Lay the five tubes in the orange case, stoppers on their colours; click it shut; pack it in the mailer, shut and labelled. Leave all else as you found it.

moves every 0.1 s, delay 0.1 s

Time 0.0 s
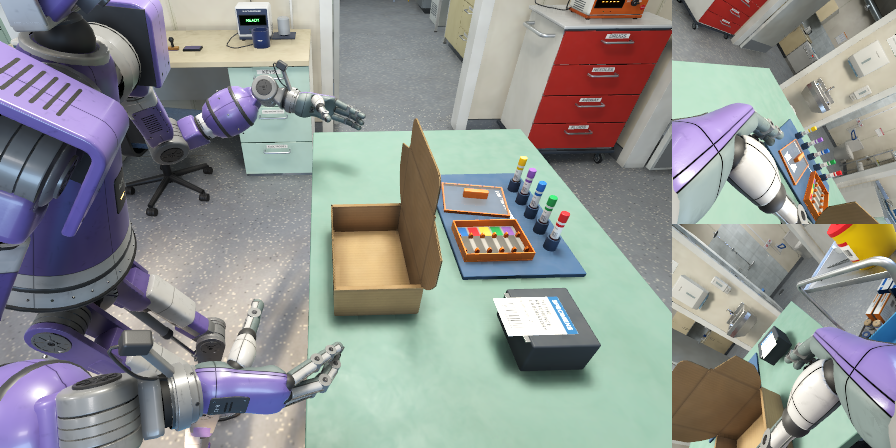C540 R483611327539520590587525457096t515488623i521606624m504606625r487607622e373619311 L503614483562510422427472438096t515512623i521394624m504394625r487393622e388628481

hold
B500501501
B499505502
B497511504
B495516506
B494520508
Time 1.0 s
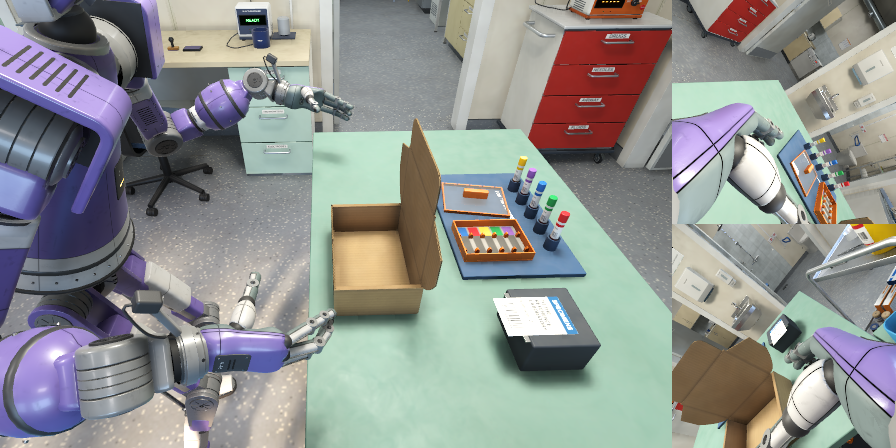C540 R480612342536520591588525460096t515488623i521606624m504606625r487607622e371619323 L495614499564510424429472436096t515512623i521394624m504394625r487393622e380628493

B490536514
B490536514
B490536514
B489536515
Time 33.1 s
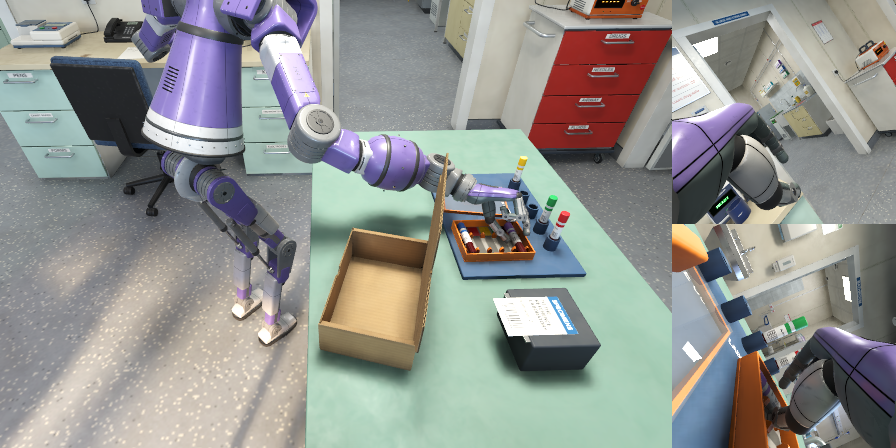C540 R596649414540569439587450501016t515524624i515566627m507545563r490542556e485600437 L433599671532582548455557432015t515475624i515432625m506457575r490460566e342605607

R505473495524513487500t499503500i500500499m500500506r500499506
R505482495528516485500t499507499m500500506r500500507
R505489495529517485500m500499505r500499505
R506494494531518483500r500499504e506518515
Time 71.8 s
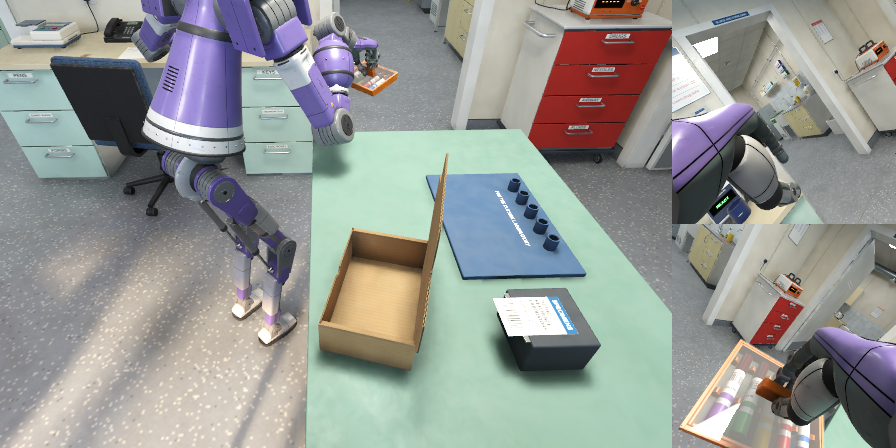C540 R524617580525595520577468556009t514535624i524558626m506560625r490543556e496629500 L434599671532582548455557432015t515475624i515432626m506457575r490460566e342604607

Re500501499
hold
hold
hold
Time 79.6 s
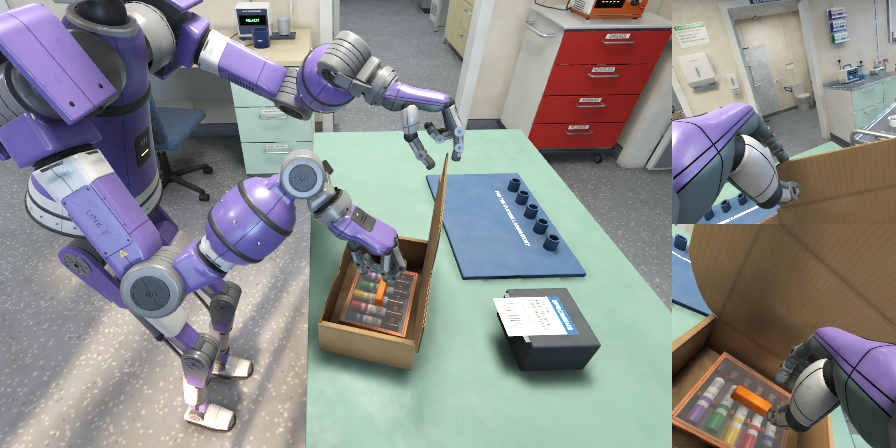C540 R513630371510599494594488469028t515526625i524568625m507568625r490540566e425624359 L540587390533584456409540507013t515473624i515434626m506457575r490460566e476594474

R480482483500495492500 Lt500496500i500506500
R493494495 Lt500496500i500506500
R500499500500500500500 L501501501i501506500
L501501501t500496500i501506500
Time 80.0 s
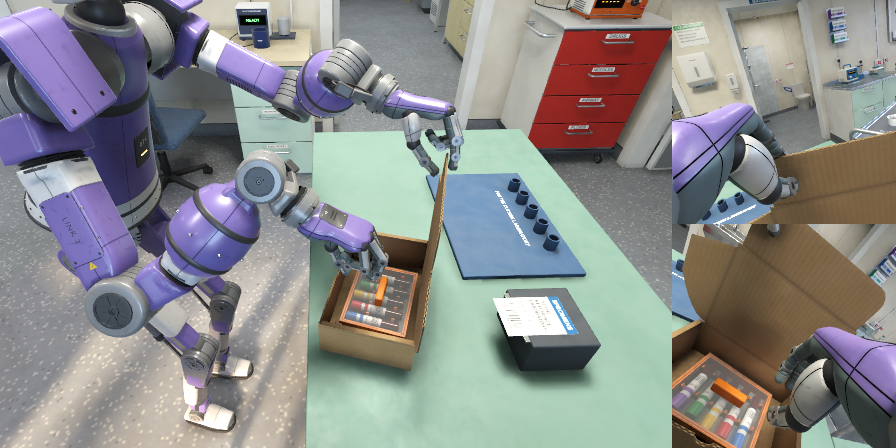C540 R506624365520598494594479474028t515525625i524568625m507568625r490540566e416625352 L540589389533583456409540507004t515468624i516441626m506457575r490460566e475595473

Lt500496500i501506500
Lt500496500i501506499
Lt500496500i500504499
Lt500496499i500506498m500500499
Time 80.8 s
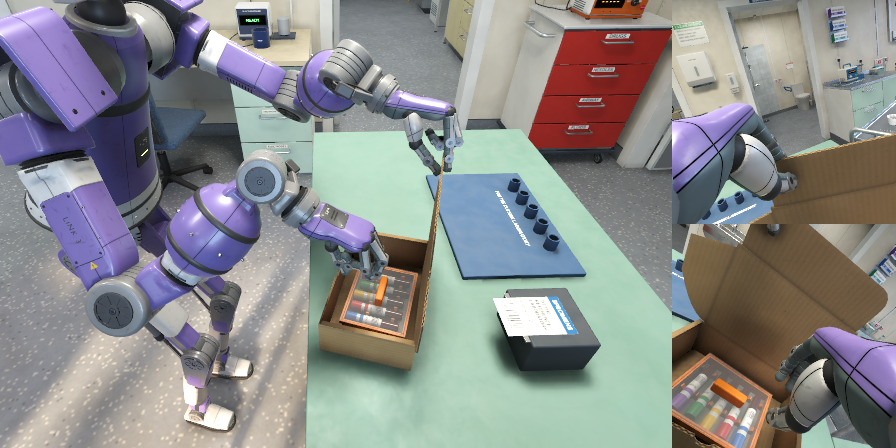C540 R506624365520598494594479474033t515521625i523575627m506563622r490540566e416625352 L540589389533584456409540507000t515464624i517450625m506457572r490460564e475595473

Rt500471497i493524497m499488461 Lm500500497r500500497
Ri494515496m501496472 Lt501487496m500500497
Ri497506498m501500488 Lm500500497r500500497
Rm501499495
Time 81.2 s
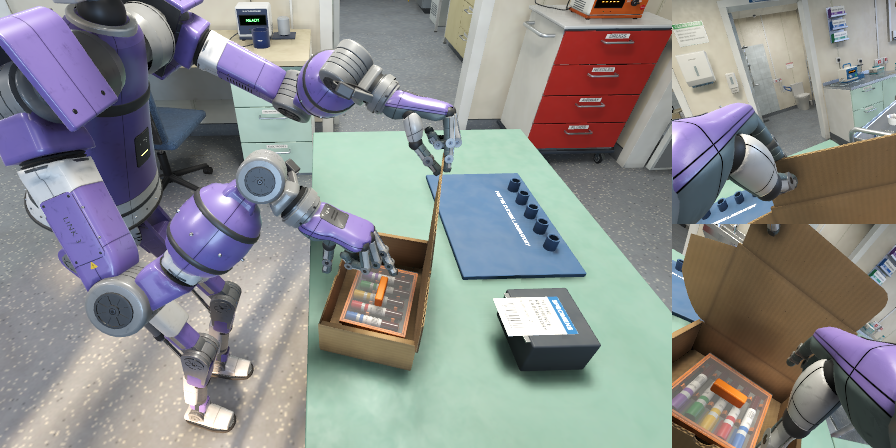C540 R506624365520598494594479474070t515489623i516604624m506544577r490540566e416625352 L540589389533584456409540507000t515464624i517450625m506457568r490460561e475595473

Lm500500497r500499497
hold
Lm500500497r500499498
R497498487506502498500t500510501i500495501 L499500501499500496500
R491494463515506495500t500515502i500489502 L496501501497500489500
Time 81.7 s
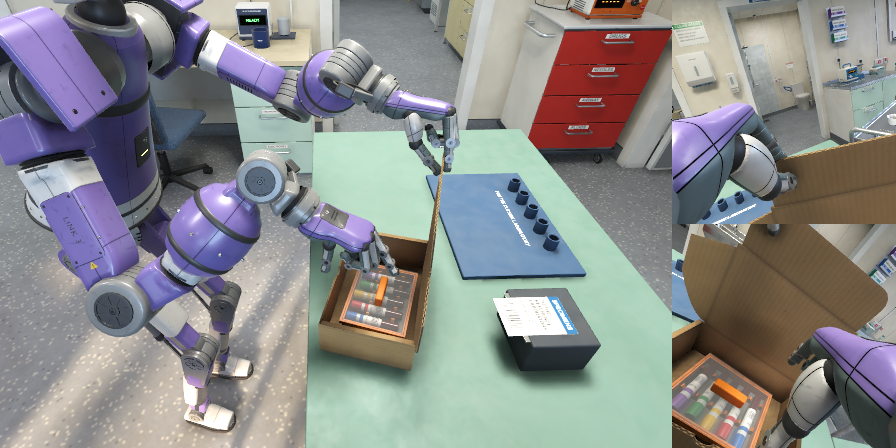C540 R506624365520598495594479474071t515488623i515606624m506544575r490540566e416625352 L540589389533583456409540507000t515464624i517450625m506456564r490458557e475595473

R486490446522508493500t500515501i500486501 L493502501496499483500t502487496i502509497m500499499r500499499
R485489441524509492500t500512500i500486500 L492504501496500481500e487522514
R486490440524509491500t500510500i500488500 L495507501495500481500e485522513
R487491442523509491500t500512500i500488500 L499511501495500482500i501512495r500499500e483523509
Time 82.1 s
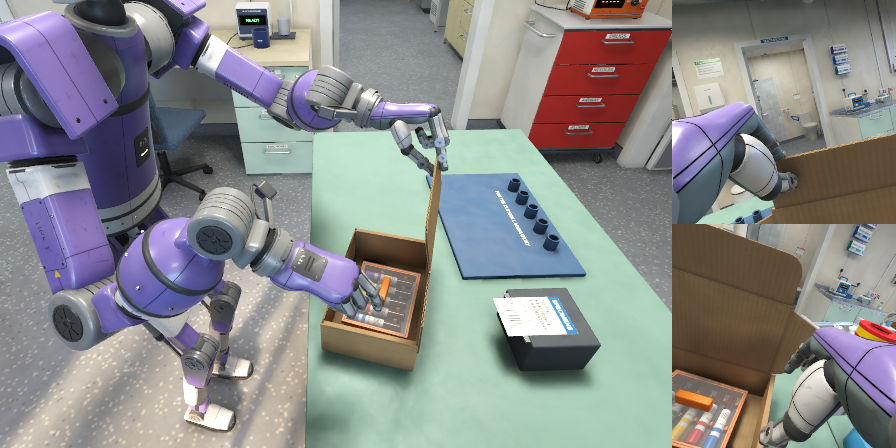C540 R501620346530593519589480458047t515504625i515590625m506544575r490540566e405625346 L538589389549572452419558504000t516465624i517448626m506456563r490458556e471603478

R490492447522509492500t500513500i500487500 L502517500495500482500e480525505
R497494453521509493500t500510500i500488500 L504523499495499481500e476528501
R507497464519507494500t500509500i500488500 L504527500495499482500
R517500474517506495500t500508500i500495500 L504530500496499484500
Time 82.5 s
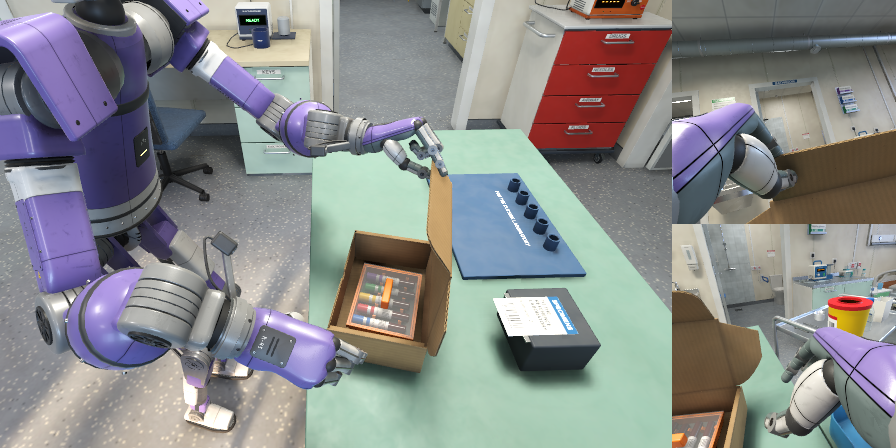C540 R498615322547575546579487440024t515519625i515573625m506544575r490540566e400625344 L539593389569549446441581498000t517460623i516447626m506456563r490457556e464612480

R526502483514506495500t500503500i500495500 L503532501497499485500t499494498i503515495m500499500e475522492
R533504491512506495500t500504500i500497500 L502533501497499485500e484513495
R538506498511505496500t500503499i500495499m500500499 L498523501497500489500t500497499i501508498e491507500
R541507500510504497500t500502500i500498500 L490505502499501497500t501498499i499500499m500501500
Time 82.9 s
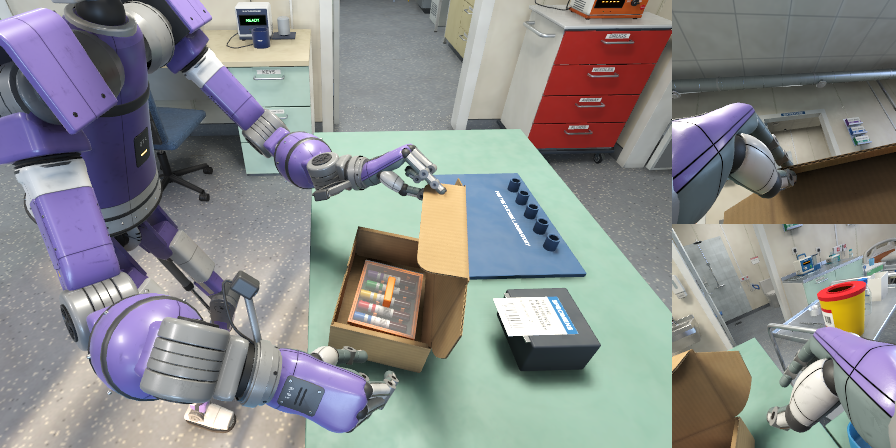C540 R509616316556560557573496432015t515525625i515567625m506544575r490540566e410623345 L539603389578529445461592493000t516460623i518445627m506455563r490457556e454621478

R533506501508504497500t500504499i500497499 L484494505501501502500t502499499i499500499
R515502501t501507499i501494499m500500498r500500498 L482488507501500503500t502500499i499499499
R503500501501501500500t499500500i500501500m500500501r500500501 L478486511501499503500t501501500i499497500
R500500500t499498501r500500501 L473486516501499504500t501501500i499493501
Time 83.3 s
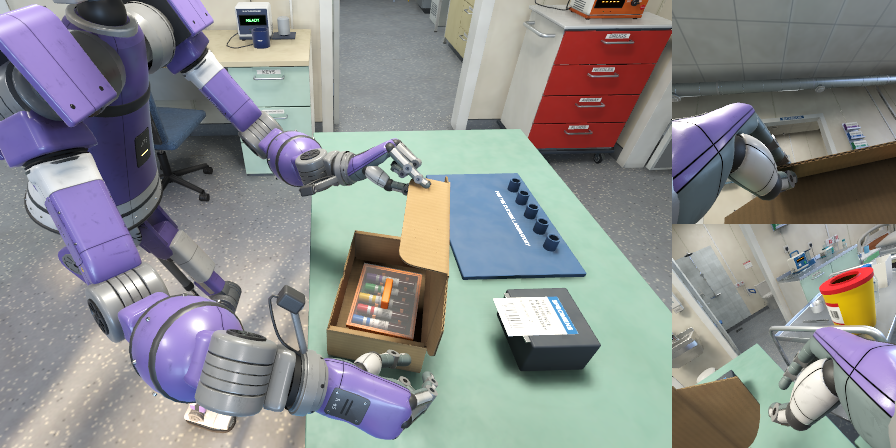C540 R520617316560553560570500429007t516531624i516562624m507544573r490540565e419621347 L532599391577529444460592494000t516462623i516445626m506456563r490457556e451624481

Rt499496501i499504501r500500501 L477489521498500507500t499510501i498486499m500501504r500502504
L489496527495501512500t499512501i498480498m500501507r500501505e496499526
L503506532492501518500t499509501i498481496m500501505r500501505e501494529
L515513536490501523500t499503500i499494498r500501505e504490531
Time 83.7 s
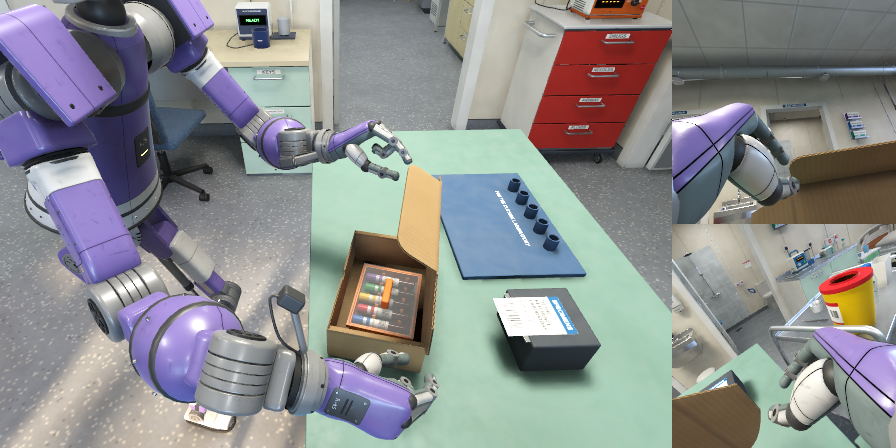C540 R520617316560553560570500429012t515527625i515566625m507543575r490540566e419621347 L524597402572538442448585490012t516471624i515431625m506457568r490458560e447625490

L523518536488501526500i500505500m500500505r500501505e507487530
L526519534487501527500i501509501r500501504e510484528
L530522529486502529500i501506501e515481524
L533523520486502531500e520478516
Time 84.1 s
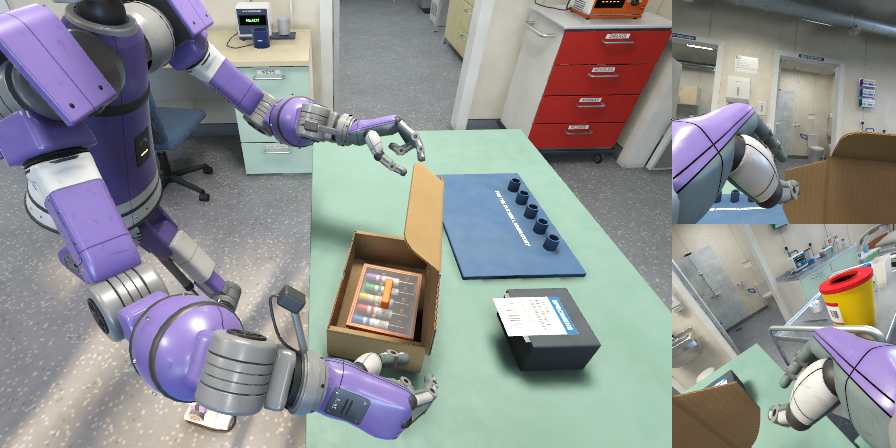C540 R520618316560553560570500429013t515527625i515566625m507543575r490540566e419621347 L534605416553551433419555479013t515472624i515432625m506457573r490459565e450620503

L535524514485502532500m500499501e523476508
L537525510484502533500e526473502
L528520507488501526500
L514509504494500513500
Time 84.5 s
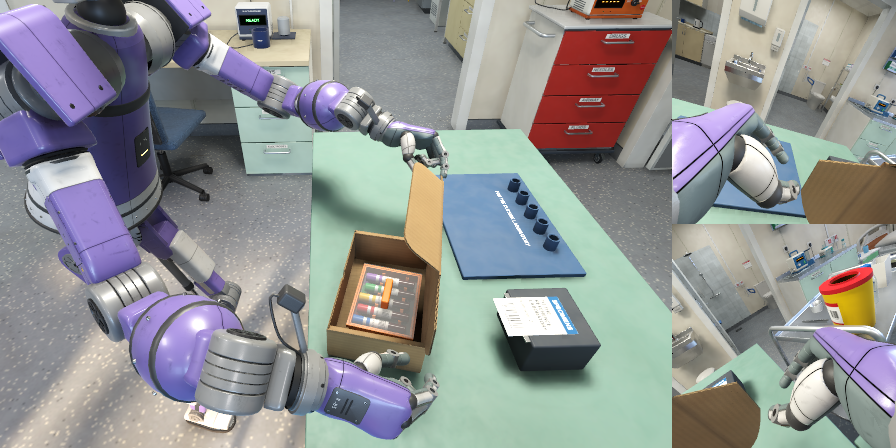C540 R520617316560553560570500429013t515527625i515566625m507543575r490540566e419621347 L548616421525554419404507474012t515472624i515433625m506456574r490459566e460610507

L501502500499500503500
hold
hold
hold
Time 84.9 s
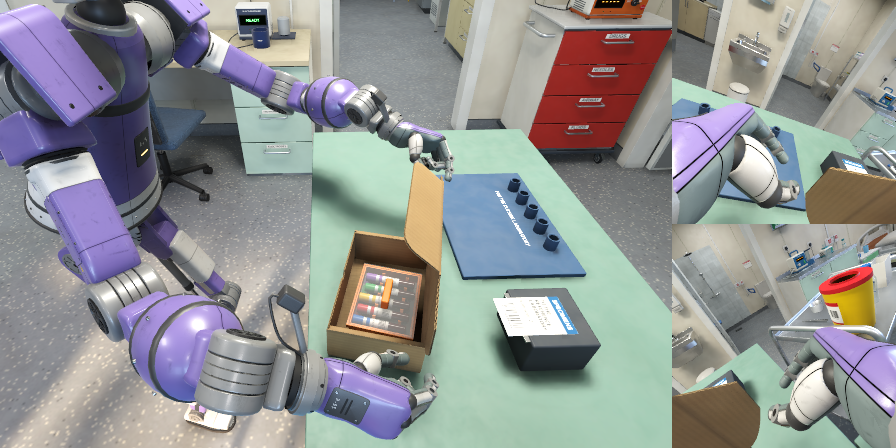C540 R520618316560553560570500429013t515527625i515566625m507543575r490540566e419621347 L549617422522553418403500474012t515472624i515433625m506456574r490459566e463607507

R506500510500499500500 L498500489500499500500
R511500519500498500500 L495500478500498500500
R514500523500498500500 L494500473500497500500
R513500522t500505500i500497500 L495500475t500499501i500503500
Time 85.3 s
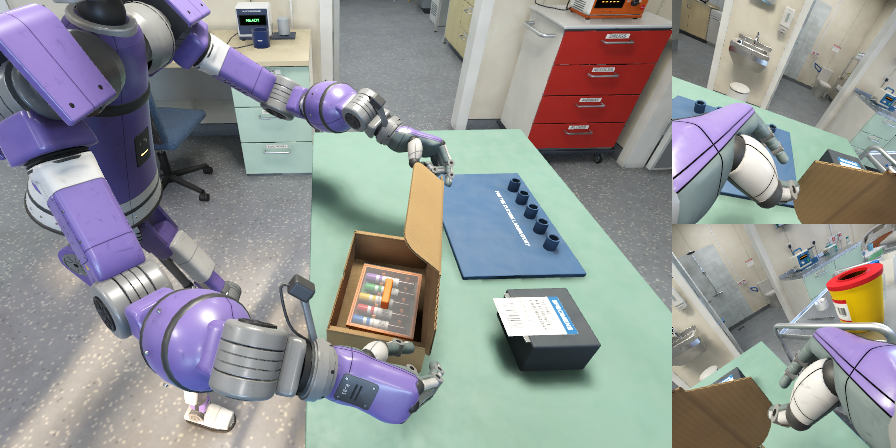C540 R523618321559553561572500430013t515527625i515566625m507543575r490540566e420621349 L548617416523553419404500473012t515472624i515433625m506456574r490459566e463609503

R510500518500499500500t500507500i500495500 L496500480500499500500t500497500i500505500
R506500511t500507500i500495500 L497501487t500496500i500505500
R503500506t500506500i500495500 Lt500495500i500505500
R501500502t500506500i500495500 Li501505500
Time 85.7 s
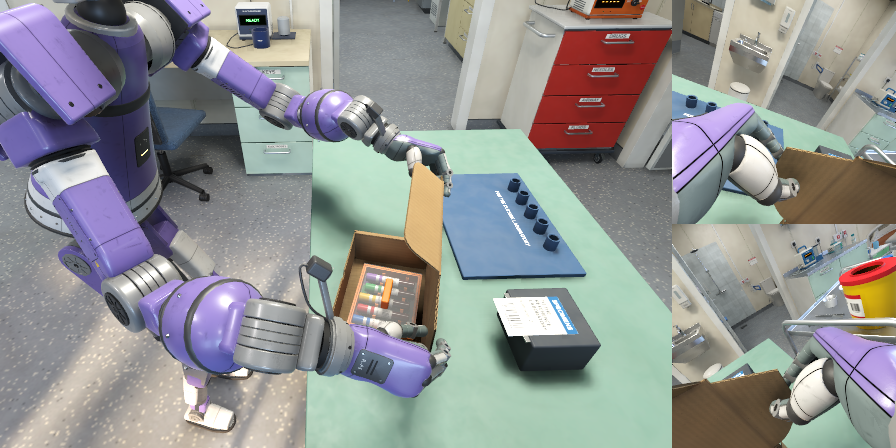C540 R527618328559553561572500431004t515534625i515562626m507543575r490540566e423622352 L546617408525553419404500471007t515469624i515438626m506456574r490459566e463611495

Rt500506500i500495500 L500500500t500496500i501505500
Rt500506500i501494500 Lt500496500i501505500
Rt500506499i501494500 Lt500496500i501505500
Rt500504499i500497499 Lt499496500i500505500
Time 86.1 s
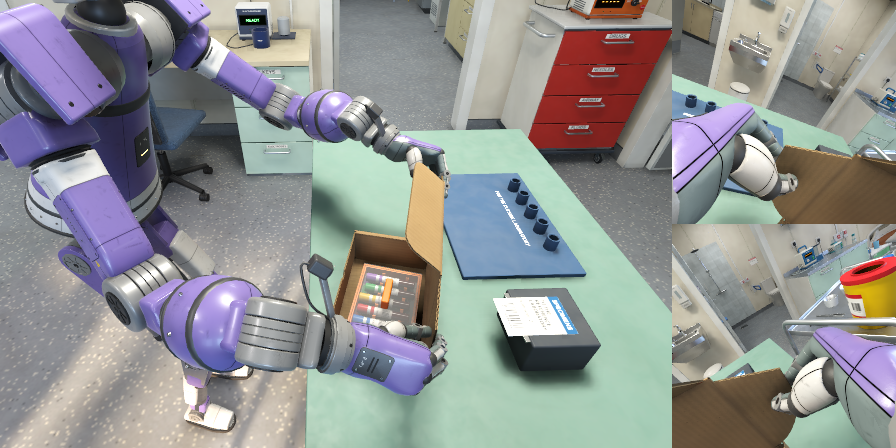C540 R527617328559553561572500431000t515539625i516557626m507543575r490540566e423622352 L546617408525553419404500471000t515465624i516444626m506456574r490459566e463611495

Rt501509497i501493497m500500498r500500499 Lt499496500i500505500
Rt502514495i502489495m500500497r500500497 Lt500499499i500503499
Rt502516494i502487495m500500497e494499493 Lt501493498i501508497m500500499r500500499
Rm500500497r500500497e486495479 Lt502487495i502511495m500500497r500500497
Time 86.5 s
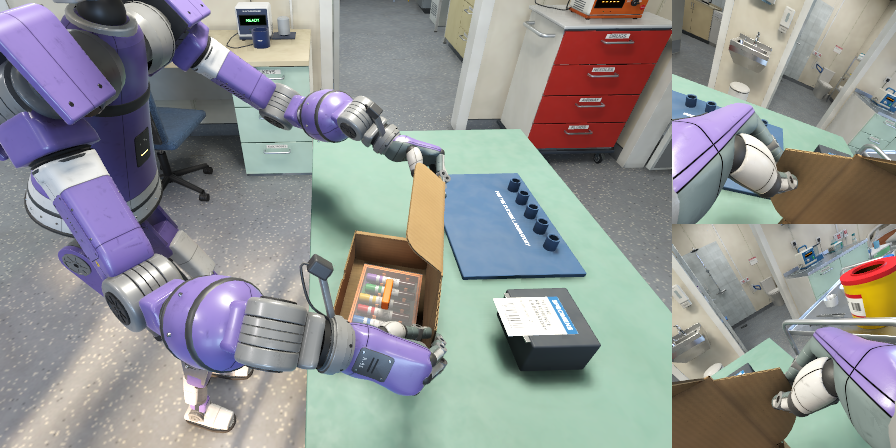C540 R527618328558553562572500431000t515541625i516555625m507544572r490540564e423622352 L546617408524553419404500471000t515465625i516447626m506456574r490459566e463611495

Rt502513495m500500497r500500497e480491470 Lt502483494i502510495
Rm500500497e480488469 Li501507496m500500497r500500497
Rm500500497r500500497e481484469 Lm500500497r500500497
Re484481470 Li502509496m500500497
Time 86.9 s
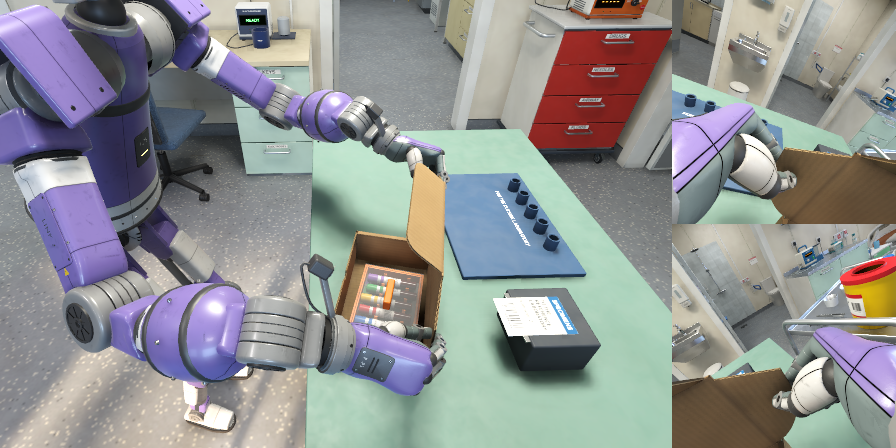C540 R527618328558553561572500431000t515541624i516555625m507544569r490540561e416618341 L546617408524553419404500471000t515462624i517448625m506456571r490459562e463611495

Rt502514495m500500497r500501497e485479471 Lt502488496m500500497r500500497
Re488477473
Rm500500497r500501498e490475474 Li501511496m500500497r500499497
R495501501501507499500e485488485 L495500501499493500500e495507497
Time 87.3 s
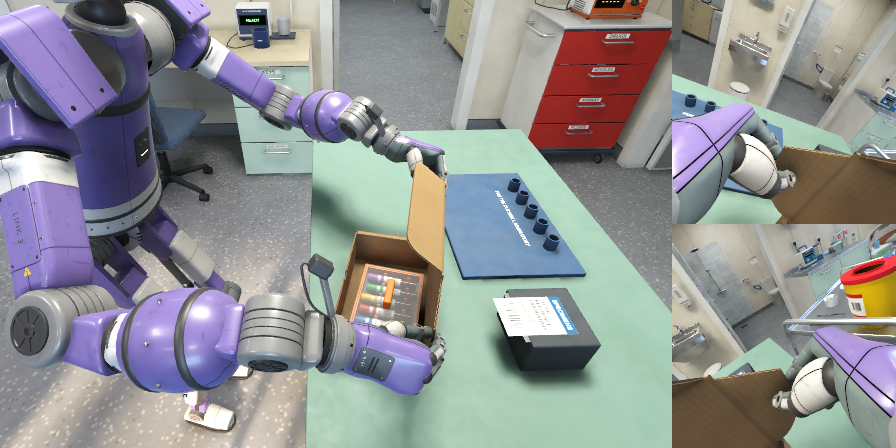C540 R527618328558553561572500431000t515541624i516555625m507544566r490541558e409609329 L546617408524553419404500471000t515461624i517448625m507456567r490459559e463611495

R487501506502516498500m500501498r500501498e479513505 L486501501498484499500
R482501510502520497500e479532523 L480501499497480498500m500500497r500499498
R482501512503520496500e484538534 L479501496496481498500
R485501514503520494500e489540543 L480501492495482497500e481518476
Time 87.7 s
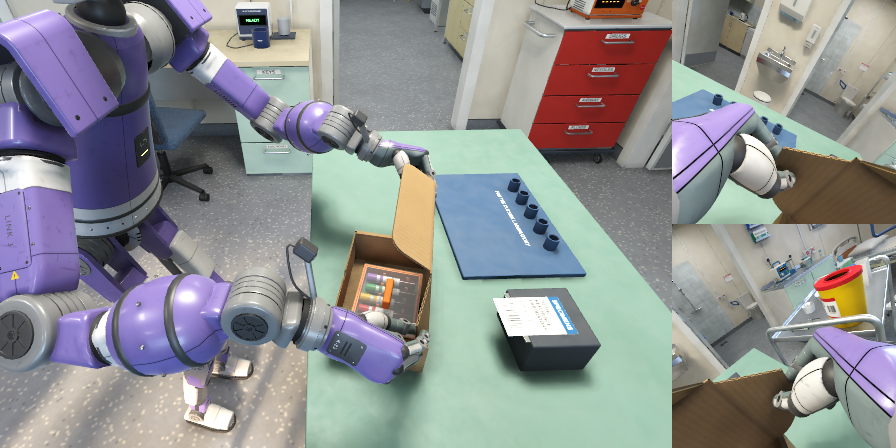C540 R522618331572550548555500417000t514542624i516555625m507545564r490542556e402612329 L541617409543550425413500451000t514461624i516447625m507456564r490458556e457618491

R488502517504520492500 L480502488494482495500e485513476
R489503520504520490500t504510496m500500499r500501500 L481503484493482494500t504491497i502512495m500499500r500499500e484512470
R492503521504520489500 L482502481493482493500e482511464
R495504521503518489500e502524564 L484503480493484493500
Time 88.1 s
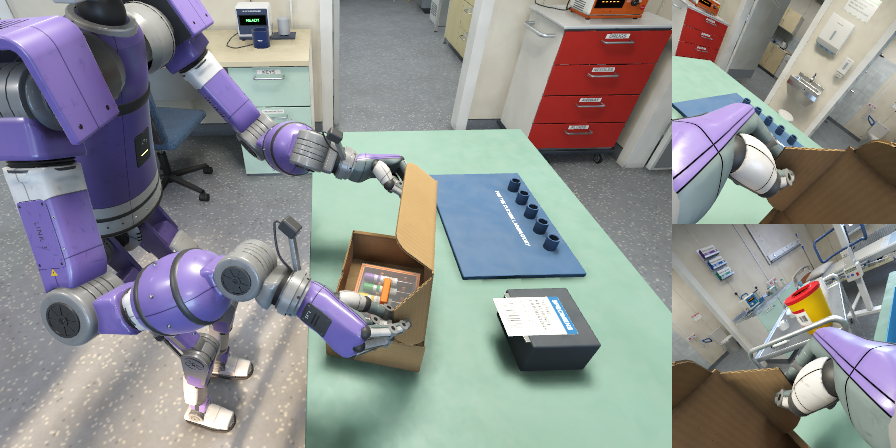C540 R518618337589537527529499404000t514544624i516556626m507545563r490543556e398629350 L534618405566540436430500429000t514459623i516446626m507456563r490457556e450625480

R497504522503516489500e501515554 L487504479494486492500e489503467
R497505520502512492500e499508540 L488504481496490494500e495499476
R497506517501507496500e497504525 L489505484498495497500e499497486
R494508512e491502509 L488509490e498500496
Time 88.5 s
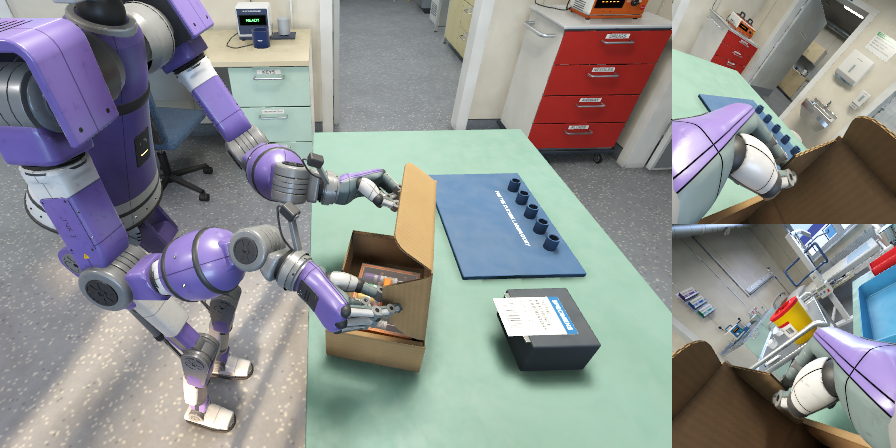C540 R516619344597525509509500400000t516542624i516556626m507545563r490543556e399636373 L529618399580528447445500417000t516461624i516446625m507455563r490457556e445626467

R489513507e485501497 L485513495e493505502
R486516504e481500491 L484517499e490507506
R487518503e481499489 L485519500e490507507
R489520501e482498488 L488520501
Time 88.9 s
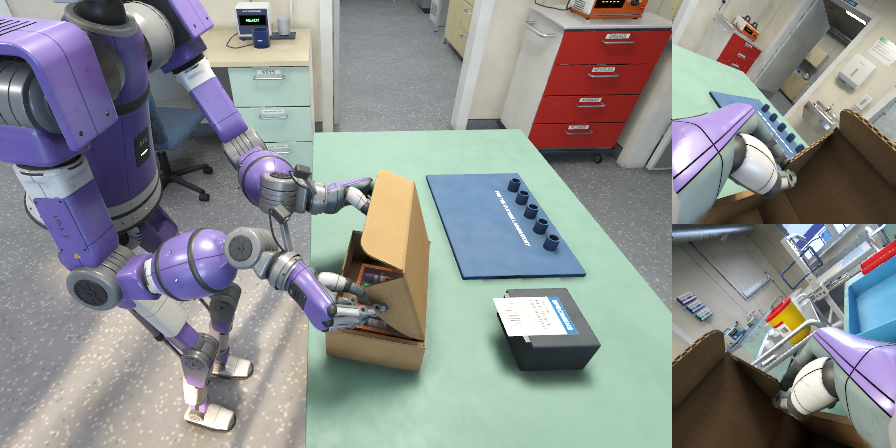C540 R511624347597524507508500400000t516541624i516556626m507545563r490543556e393636373 L524623399581527448446501416000t516461624i516445626m507455563r490457556e442628468

R489521499e484498491 L489521502t500491497
R493516498t500512496 L493517502t500495499i501506498
R498508499 L497509500t500501500i500499500
hold
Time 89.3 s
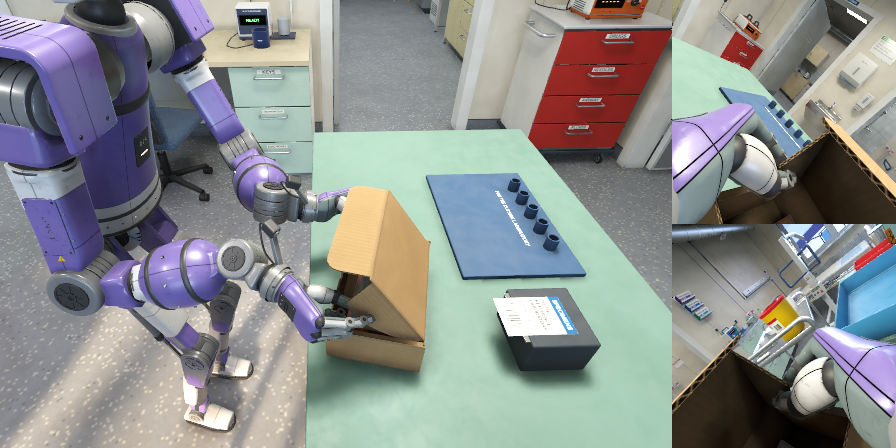C540 R508630347597523508508500400000t516542624i516556625m507545563r490543556e386636370 L520629401581527448446501416000t515461624i516446625m507455563r490457556e438630471

L500503497t501502500i500498500
Lt500503500i500498500
Lt500504500i499497500
Lt500507500i499492499m500500503r500502504
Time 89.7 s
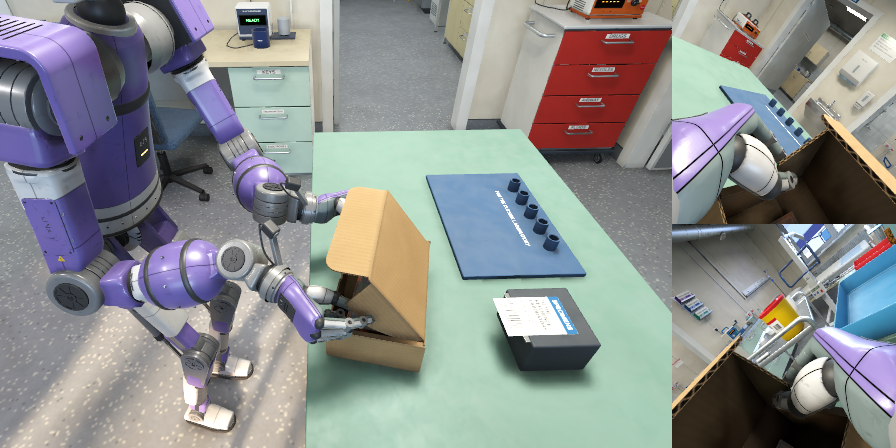C540 R507630347597523508508500400000t516542624i516556625m507545563r490543556e386636370 L520630401580528447445500416000t516464624i516442626m507455563r490457556e438630471

Lt500506501i499492499m500500505r500503506
Lt499504501m500501505r500503507
Li499498500m500503505r500501506
Lt499501500i500501500m500502505r500500504
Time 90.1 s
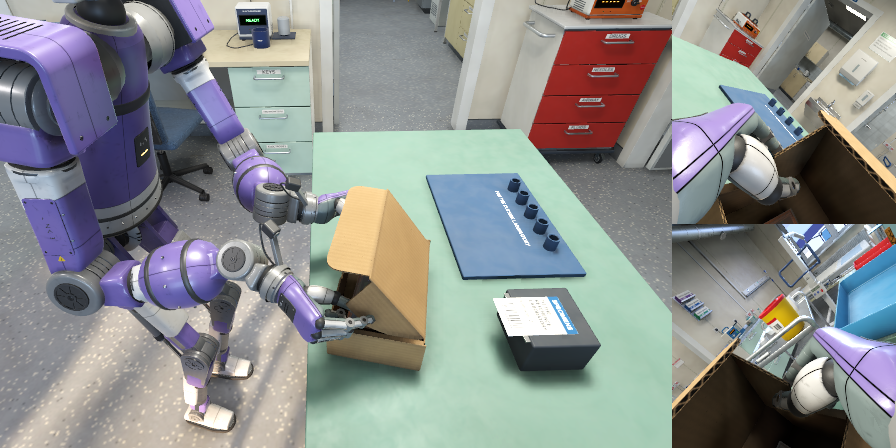C540 R508630347597523508508500400000t515542624i516555625m507545563r490543556e386636370 L520630400580528447445500417010t515470625i515433625m507456568r490460562e438630471

Li500502500m499500505
Lr500500501
Li500502500m500499502r500500501
hold
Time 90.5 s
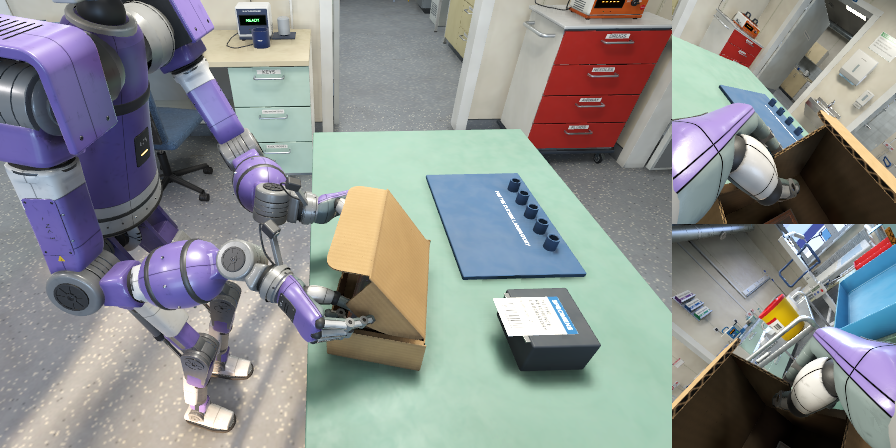C540 R508630347597523508508500400000t515542624i516555625m507545563r490543556e386636370 L520630400580528447445500417010t515471625i515434625m506457573r490460565e438630471

L491501504i500502500
L477501509t500501500
L473492517505504500500t500507500i500495500
L481478525513510500500t500511500i500489500e501501540
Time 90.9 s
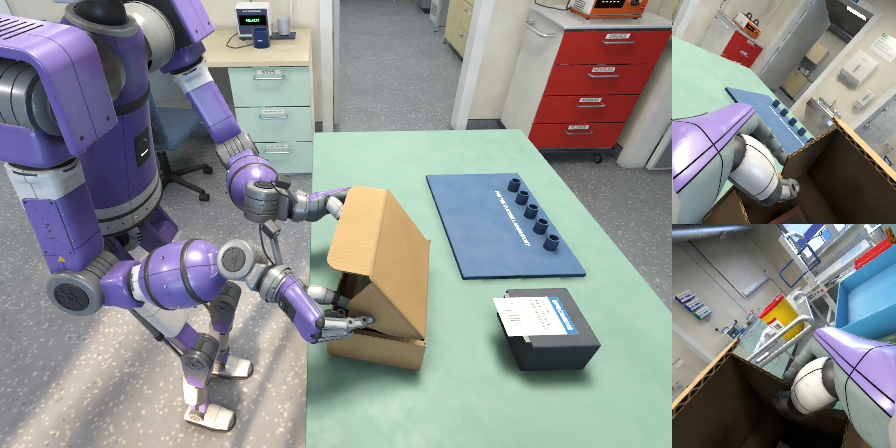C540 R508630347597523508508500400000t515542624i516555625m507545563r490543556e386636370 L515631402580528447445500417010t515471625i515435625m507457574r490460566e435632474

L490466530521516500500e516492551
L497458531526520500500e527482554
L503456520530523500500e537472545
L508456505533526500500e547463531
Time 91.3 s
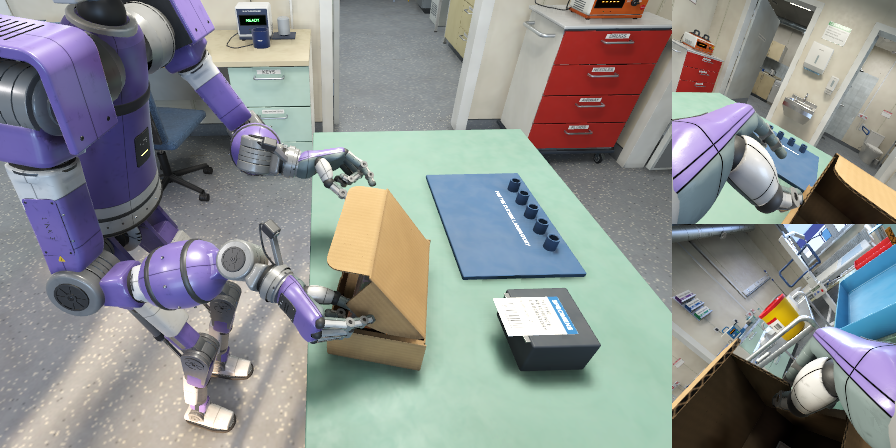C540 R508630347597523508508500400000t515542624i516555625m507545563r490543556e386636370 L509618414568544441429521433025t515481625i515425625m507457574r490460566e440629493

Rt500511496i502486495 L512461489534526500500e551458512
L513467476533525500500e551456496
L510474466530524500500e546457482
L504482459528523501500e539461472
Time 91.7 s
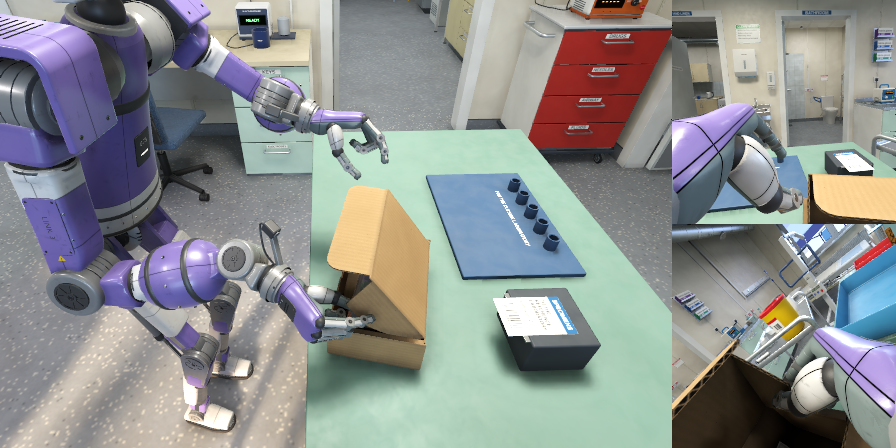C540 R508630347597523508508500400000t515541624i516555625m507545563r490543556e386636370 L513601409545574450412545487026t515482625i515425625m507457574r490460566e461612499

L498490454526521501500e531466463
L492498450524518501500e523471456
L488502447522517500500e517473452
L487504447521516500500e511474451
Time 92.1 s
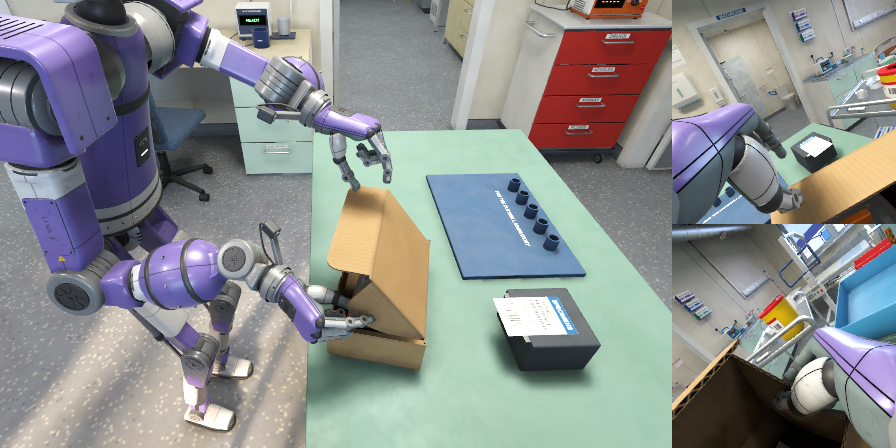C540 R508630347597524508508500400000t515541624i516555625m507545563r490543556e386636370 L510598390533590471414541530026t515482625i515425625m507457574r490460566e475597484

L490503461515512500500e506481463
L495501482506506500500
hold
hold
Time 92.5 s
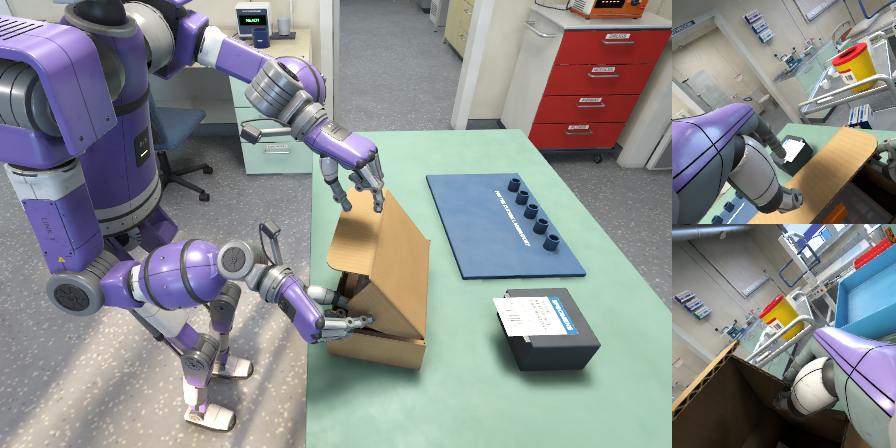C540 R508631347597524508508500400000t515541624i516555625m507545563r490543556e386636370 L507599377530594483420534549026t515482625i515425625m507457574r490460566e478589469

L501501501
hold
hold
L501501500
hold
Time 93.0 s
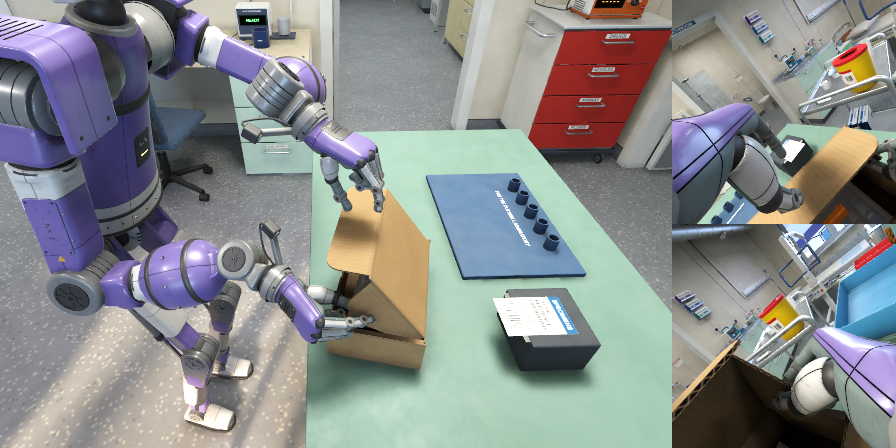C540 R508631347597524508508500400000t515541624i516555625m507545563r490543556e386636370 L507599377530594482420534549026t515482625i515425625m507457574r490460566e478589469

hold
L501502501
L504511502499499498500
L507521503497498495500
L507525502496498493500
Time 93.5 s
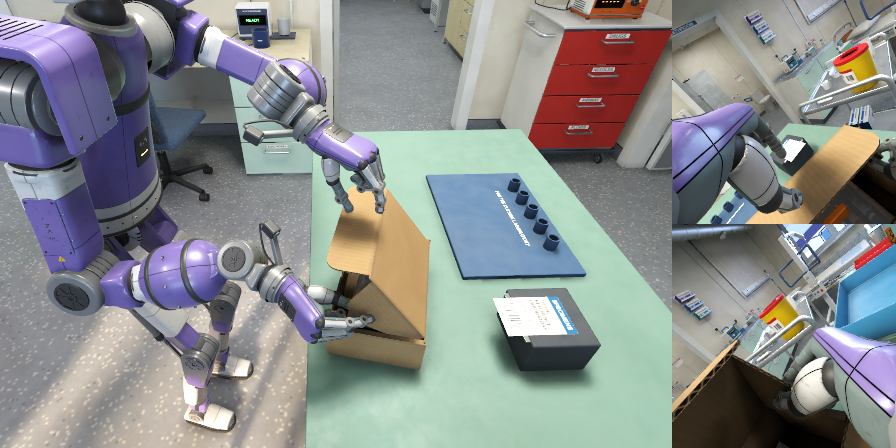C540 R508631347597524508508500400000t515541624i516555625m507545563r490543556e386636370 L508601377531593482420536548026t515482625i515425625m507457574r490460566e477590470

Rt500509497i502490496 L507525500496500494500
Rt500503499i501496499 L512524497500500501500
Rt500499500i500501500 L516521496504500507500
Rt500499500 L512512497504500506500
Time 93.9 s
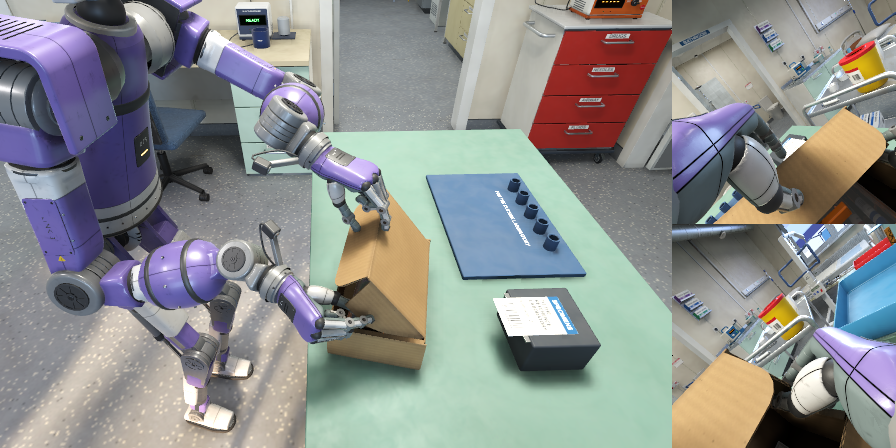C540 R507631347597524508508500400000t515541624i516555625m507545563r490543556e386636370 L511612377536591479421541546026t515482624i515425625m507457574r490460566e475596473

Rt500498500i499502500 Lt500499500
Rt500498500i499503500
Rt500494500i499506500m500500502r500499502 L501501501500500500500
Rr500499505
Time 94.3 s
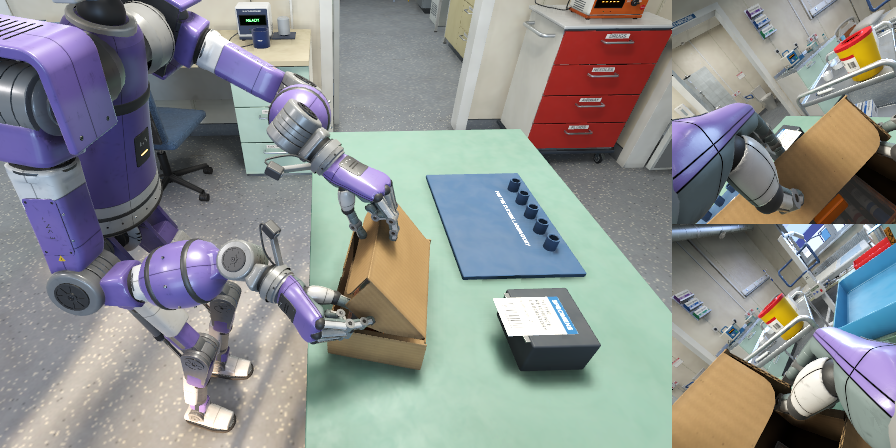C540 R508631347597524508508500400000t515538625i516557626m507545563r490543556e386636370 L514614377530594482419535547027t515482624i515425625m507457574r490460566e475595471

Ri500503500m500499507r500497506
Rm500499504r500498507
R492501500m499499507r500499505
R478501502m499500505r500500504 Lt499498500
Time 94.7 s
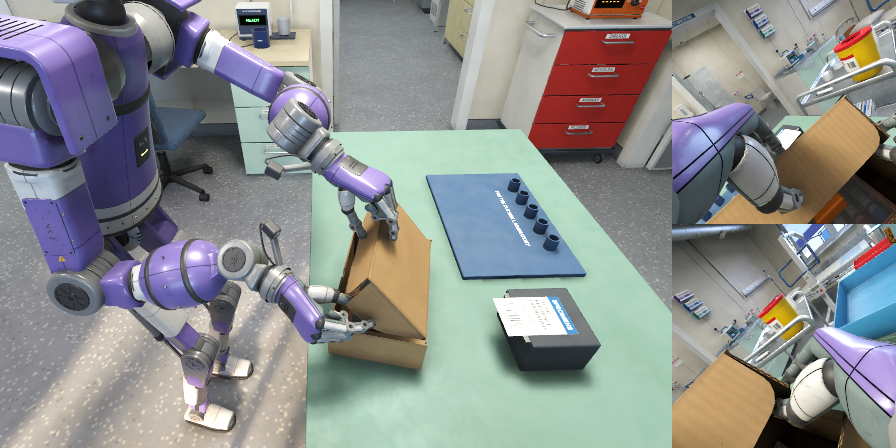C540 R508631347597524508508500400005t515533625i516562626m507544567r490541561e386636370 L514614377530594482419535547027t515482624i515425625m507457574r490460566e475595471

R470500496497498502500t500495500i499504500m500500505 L501501500
R471496486491493505500t500494500m500500502e466485465
R476491474484488508500m500500501e468473439 L497506500499500495500t499497500i500503500e499503505
R480488465479485511500i500502500e472457424 L490515502498500487500t500493499i501507499m500500499r500500498
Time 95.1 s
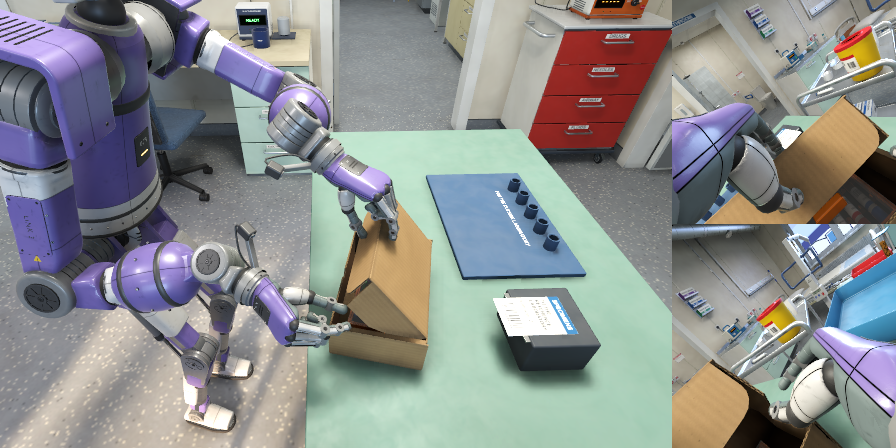C540 R496630345595528510513494401009t515529625i515564626m506544574r490540566e374633365 L514614377530594482419535547026t515481624i515425625m507457574r490460566e475595471

R481485461476483513500e475442419 L484523504496500481500i501508499m500500497r500500497
R481484460475482514500e478429426 L483525504495500479500t501492499i501508499
R486487470481486511500e486440448 L484527503496500479500m500500497r500500497
R496493487491494505500 L487526502496500480500t500493499m500500497r500500497
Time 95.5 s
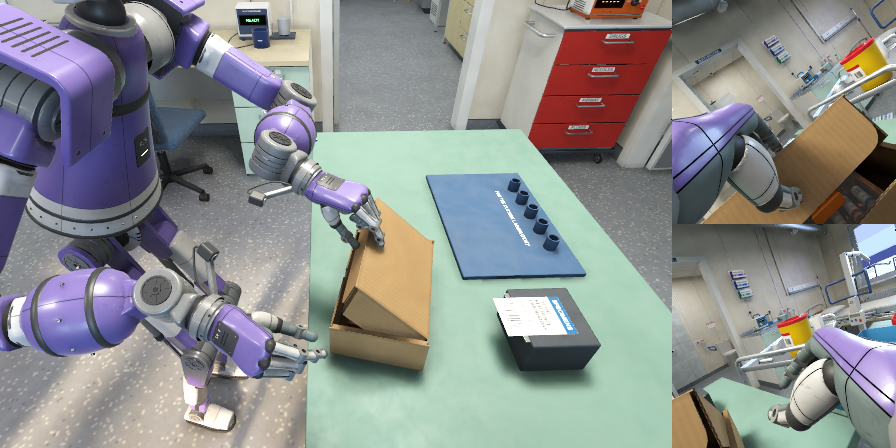C540 R487626329584551519539467414012t515527625i515566626m506544574r490540566e362609332 L509622378552583478430556545024t515480624i515426625m507456572r490460563e471604476

R500499497 L489525503496501483500m500500497
L493519503497501488500t500496499i501505499m500500497r500499498
L496512503498501499500t499498500i500504500
L500506505498501512500t499499500i500503500e502496508
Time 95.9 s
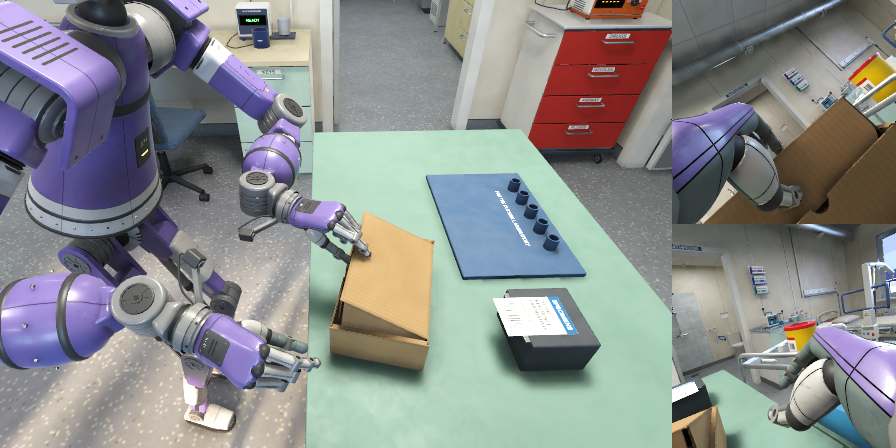C540 R485624326580556520546463419013t515527625i515566626m506544574r490540566e361602327 L505630379570567473446573541023t516479624i515426625m507456568r490459560e464612478

L502502506499501519500t498499500m500500501r500500501e507490508
L502501506502501521500t499500500m500500502r500500502e509489505
L500503504505500520500i500503500m500500503e509490500
L499503501507500519500t500502500i500502499m500500506r500501505e510488494
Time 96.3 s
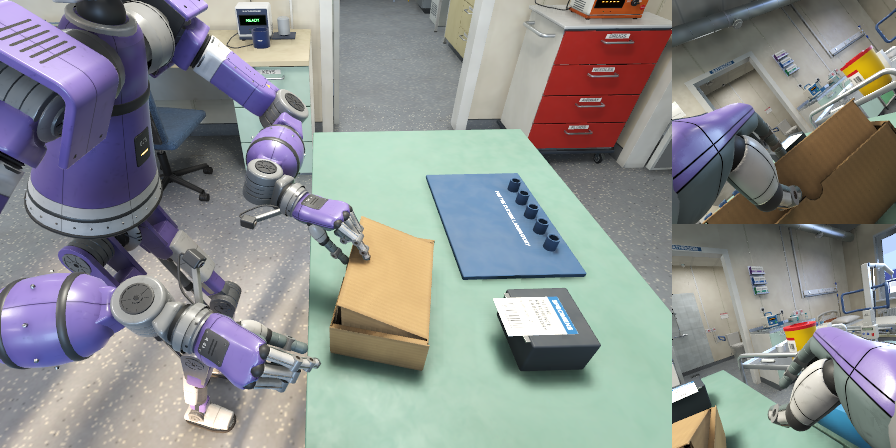C540 R485624326581556519546462419013t515527625i515566626m506544574r490540566e361602327 L504632381552581472431559542023t515478624i515425626m507456568r490459561e466610481

L497507500508500516500
L496512501507500512500
L496516501504500507500i500504500
L497516500502500503500
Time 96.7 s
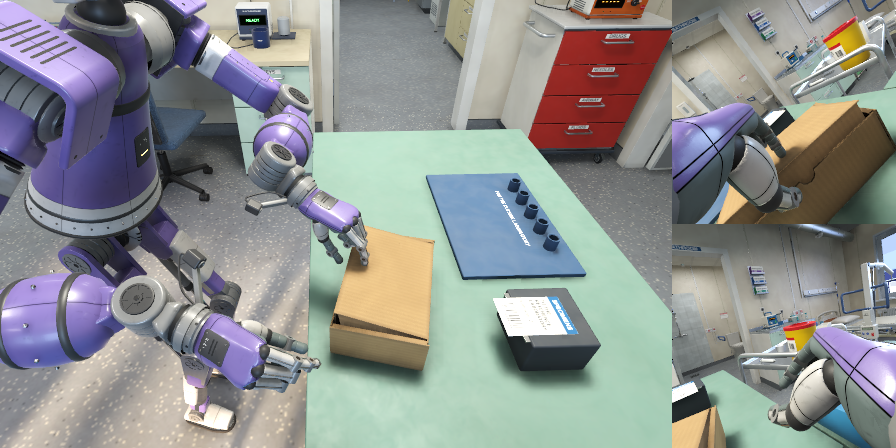C540 R485624325581556519545463419013t515527625i515566626m506544574r490540566e361602327 L503636382532593482420537547025t514480624i515423625m507457574r490460565e469606478

L498513500i501506500
hold
hold
Li501506499
